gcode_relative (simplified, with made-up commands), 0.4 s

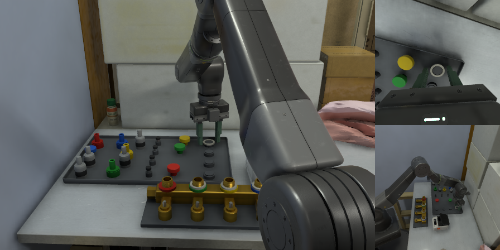R 690 -121 775, 0 0 -100, -3 -100 0, 47. Base. Camera -186 249 1228, 87 -30 -39, -33 -94 -1

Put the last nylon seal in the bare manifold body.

G91 G1 X0.0 Y0.0 Z0.0 A0.0 B0.0 C0.0 S7.3
